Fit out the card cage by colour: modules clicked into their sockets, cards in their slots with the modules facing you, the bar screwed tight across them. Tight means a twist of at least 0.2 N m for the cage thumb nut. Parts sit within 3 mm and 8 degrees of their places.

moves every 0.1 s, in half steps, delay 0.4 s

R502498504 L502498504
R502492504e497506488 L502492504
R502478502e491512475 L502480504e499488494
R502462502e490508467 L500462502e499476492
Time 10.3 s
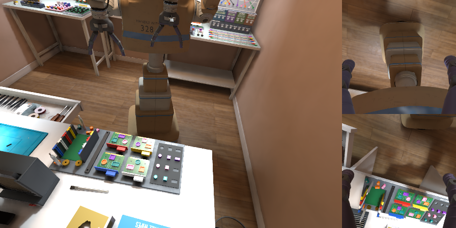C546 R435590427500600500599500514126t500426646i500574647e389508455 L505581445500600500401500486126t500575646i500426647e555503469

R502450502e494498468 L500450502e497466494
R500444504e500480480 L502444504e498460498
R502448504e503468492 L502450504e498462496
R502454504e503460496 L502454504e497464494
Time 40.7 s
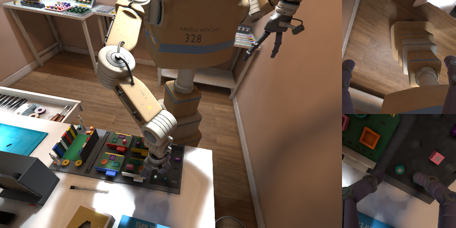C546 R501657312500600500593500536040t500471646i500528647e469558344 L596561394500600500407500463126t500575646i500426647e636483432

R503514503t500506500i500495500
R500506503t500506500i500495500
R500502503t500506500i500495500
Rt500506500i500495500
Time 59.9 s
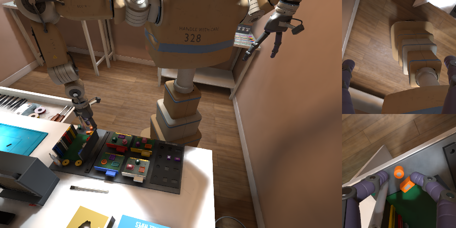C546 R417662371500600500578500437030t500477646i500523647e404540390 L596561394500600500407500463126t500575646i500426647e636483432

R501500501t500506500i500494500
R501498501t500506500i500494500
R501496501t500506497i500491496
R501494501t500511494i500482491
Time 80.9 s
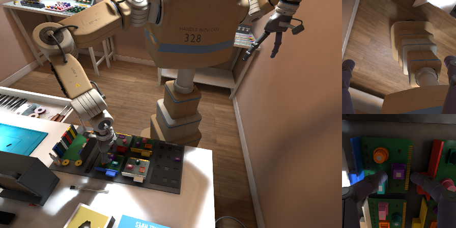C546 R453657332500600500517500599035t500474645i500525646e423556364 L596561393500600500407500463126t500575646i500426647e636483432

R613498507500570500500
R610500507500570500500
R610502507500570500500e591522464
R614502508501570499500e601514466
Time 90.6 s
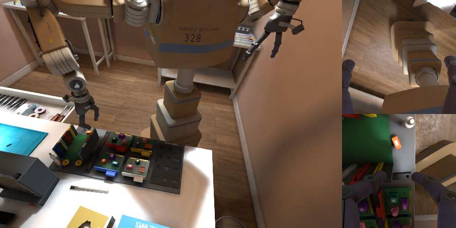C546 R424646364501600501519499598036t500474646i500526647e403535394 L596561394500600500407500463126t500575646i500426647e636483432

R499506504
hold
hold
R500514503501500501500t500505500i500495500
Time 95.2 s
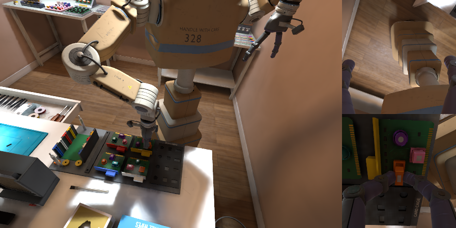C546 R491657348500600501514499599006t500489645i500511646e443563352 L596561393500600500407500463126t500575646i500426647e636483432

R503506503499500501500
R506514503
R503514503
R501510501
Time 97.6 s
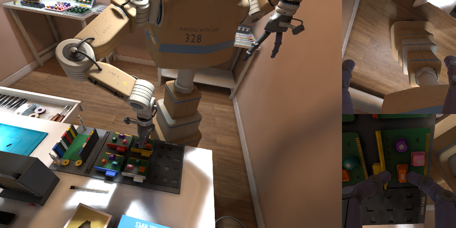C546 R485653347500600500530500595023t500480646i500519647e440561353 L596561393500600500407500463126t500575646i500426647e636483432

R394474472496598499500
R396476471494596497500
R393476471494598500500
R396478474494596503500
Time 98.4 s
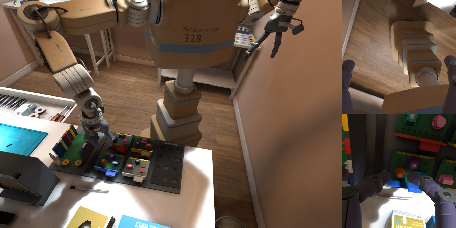C546 R441643334499600493599500488023t500480646i500519647e413547374 L596561394500600500407500463126t500575646i500426647e636483432

R421546480497574506500
R444568485499554504500e531538464
R468566493497532503500e530534465
R483550494497516503500e524532479
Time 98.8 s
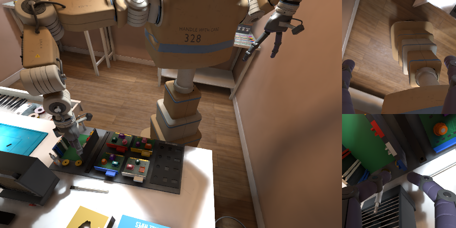C546 R419643328492599492568500426023t500480646i500519647e410544377 L596561394500600500407500463126t500575646i500426647e636483432

R494528500499506501500e516522487
hold
hold
hold
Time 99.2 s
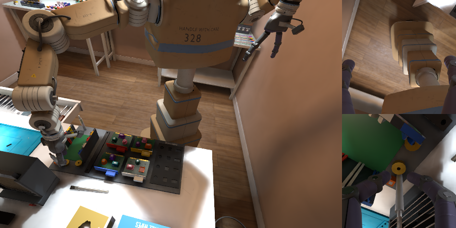C546 R408656325488599495538500407023t500480646i500519647e415551371 L596561393500600500407500463126t500575646i500426647e636483432

hold
hold
R503496503
hold
R503496503
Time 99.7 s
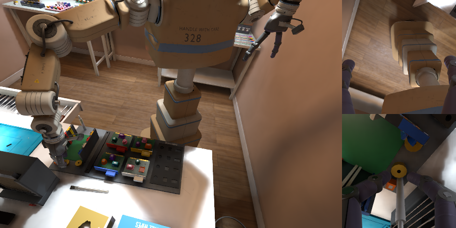C546 R407659325488599495536500407023t500480646i500519647e417553370 L596561394500600500407500463126t500575646i500426647e636483432

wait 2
R497512503t500494500i500506500
R494526500500500503500t500493500i500507500
R494528500
R499520501
R499510504
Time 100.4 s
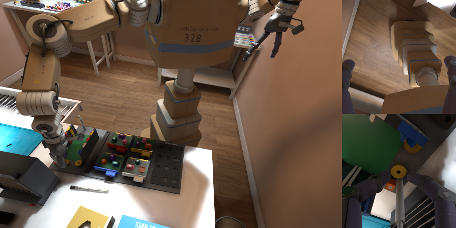C546 R407659325488599495536500407023t500480646i500519647e417553370 L596561394500600500407500463126t500575646i500426647e636483432

hold
R501502501t500499501
hold
Rt500502501i500495500
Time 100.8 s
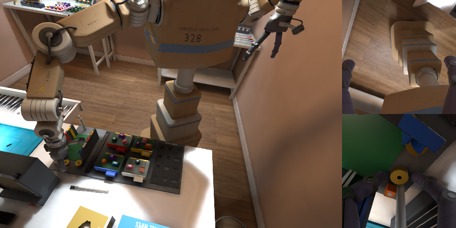C546 R406664324487599496536501407036t500474645i500526647e420557368 L596561393500600500407500463126t500575646i500426647e636483432

Rt500503501
Rt500503501i500495500
Rt500504500i500495500
Rt500505500i500495500
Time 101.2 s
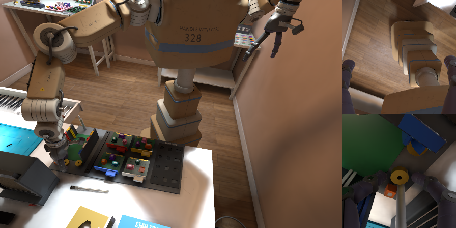C546 R406664324486599496536501407036t500474645i500526647e420557368 L596561394500600500407500463126t500575646i500426647e636483432

Ri500495500
Ri500495500
Rt500505500i500499500
Rt500504499i500494498
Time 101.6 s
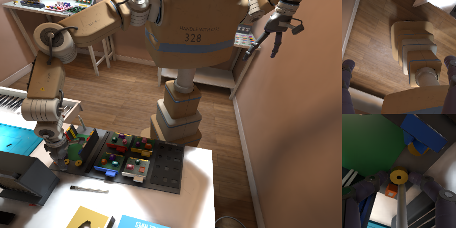C546 R406664325486599496536502407028t500476646i500520647e420558368 L596561394500600500407500463126t500575646i500426647e636483432

Rt500511497i500485494
Rt500517494i500477490
Rt500517494i500478490
R504500499t500518494
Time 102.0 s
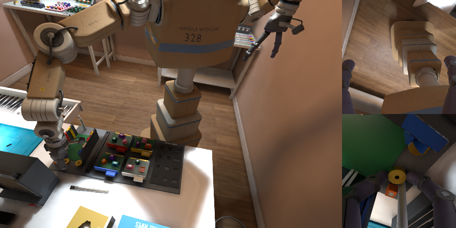C546 R406664325486599496536502407025t500476646i500518647e420558368 L596561394500600500407500463126t500575646i500426647e636483432

R504486499497500497500t500517494
R507468501
R508442514496502499500t500514495i500482492
R515428533t500509497i500489496
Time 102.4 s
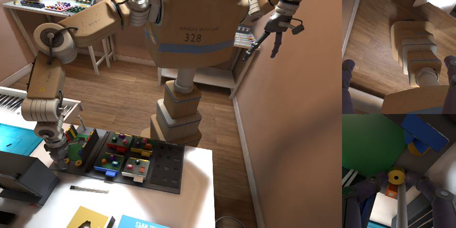C546 R406664325486599496536502407020t500478646i500514646e420558368 L596561394500600500407500463126t500575646i500426647e636483432

R519438565500504500500t500508498i500490497
R523458592501508499500t500510497i500487495
R523468606501510499500t500512496i500484493
R523470612501510499500t500513495i500481492
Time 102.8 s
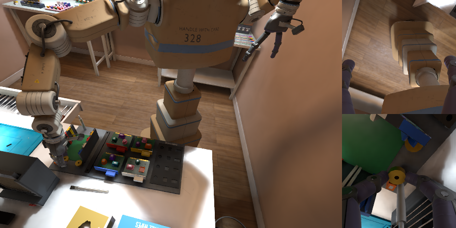C546 R407657326487599494536499407020t500478646i500515646e417553370 L596561393500600500407500463126t500575646i500426647e636483432

R523472615501508499500t500515495i500479491
R523478609501508499500t500516494i500477490
R520510592501508499500
R518546575500506500500t500513495i500481491
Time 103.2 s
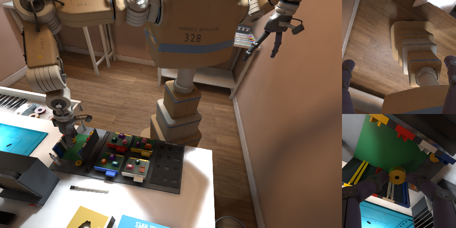C546 R412648344487599495531499405021t500478646i500516646e407542382 L596561394500600500407500463126t500575646i500426647e636483432

R511574551500504500500t500512496i500483493
R507584533t500513495i500481491
R503570517t500515494i500479490
R503548509t500516494i500477490
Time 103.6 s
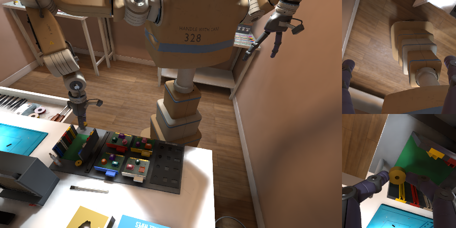C546 R416648364487599496525499403020t500479646i500515646e404533392 L596561394500600500407500463126t500575646i500426647e636483432

R501522504
Rt500513495i500481492
R500504503t500515495i500479491
Rt500516494i500478490
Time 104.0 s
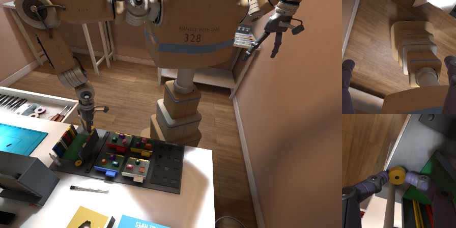C546 R417664370486599496524500403020t500479645i500515646e406542386 L596561393500600500407500463126t500575646i500426647e636483432

Rt500512496i500483493
Rt500504499i500494498
R501502501t500499500i500501500
Rt500497500i500503500
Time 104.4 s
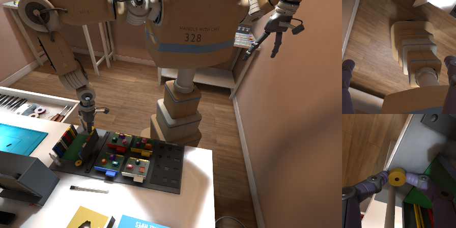C546 R417665370486599496524499403020t500479645i500515646e406544385 L596561394500600500407500463126t500575646i500426647e636483432

R501500501t500495500i500505501
R501496504t500494500i500511501
R503492503t500494500i500514502
R504474501t500499500i500514502
R504454501t500502500i500507501
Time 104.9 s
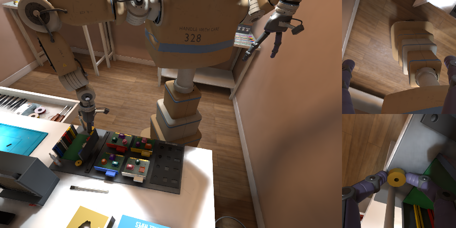C546 R417665370487599496524499403023t500476645i500516645e407544385 L596561394500600500407500463126t500575646i500426647e636483432

R501426501500498500500i500500501
R500406497500494500500i500497500e481446552
R496392493500488500500e484440561
R492394486500480500500e490446558
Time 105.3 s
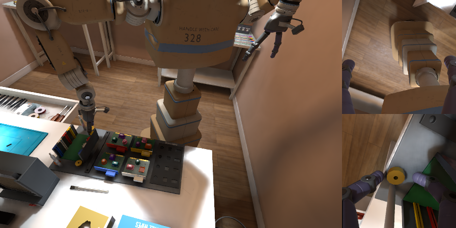C546 R417662370487599496524499403041t500471646i500529647e406543385 L596561393500600500407500463126t500575646i500426647e636483432

R481418466501458501500
R472450443501434501500i500499500
R465482430500420500500
R464504429500418500500
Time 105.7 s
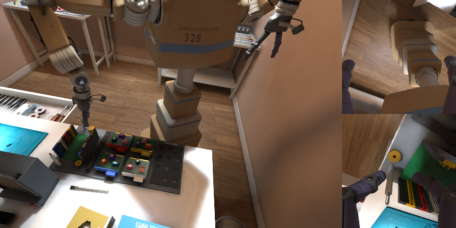C546 R417643369487599495530499405038t500473645i500527647e403532395 L596561394500600500407500463126t500575646i500426647e636483432

R464516429499416501500
R465516430499414501500
R465516430499414501500
R462518430499416501500
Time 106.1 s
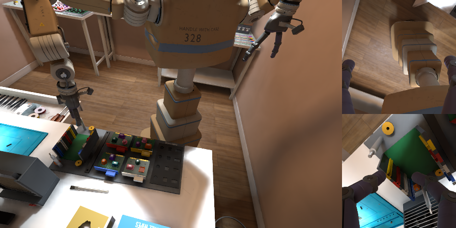C546 R411635356491599490570499428037t500473645i500526647e402527400 L596561393500600500407500463126t500575646i500426647e636483432

R464520429497416503500
R464526432497418503500
R471546445497432503500
R478566460499450501500
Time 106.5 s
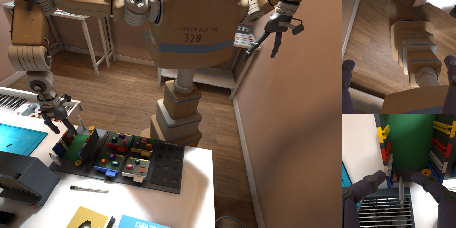C546 R404640341498599487598499481037t500473645i500526647e404532393 L596561394500600500407500463126t500575646i500426647e636483432

R489564480499474501500
R496550496
R499528504
hold
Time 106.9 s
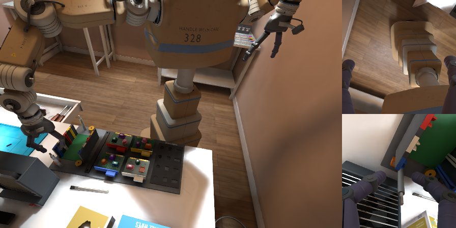C546 R397648328506599486594499533037t500473645i500526647e408543382 L596561393500600500407500463126t500575646i500426647e636483432

hold
R501496501499500501500
hold
hold
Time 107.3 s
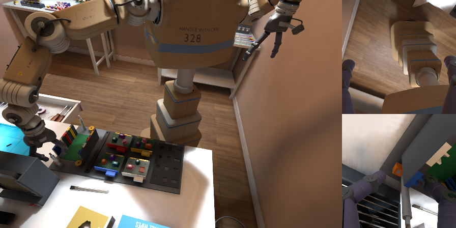C546 R396658326506599487592499540037t500473645i500526647e413553376 L596561394500600500407500463126t500575646i500426647e636483432

R503498503500516500500t500504501i500495500
R504500504500532500500
R506502503500542500500t500504500i500495500
R504504501499542499500i500497499
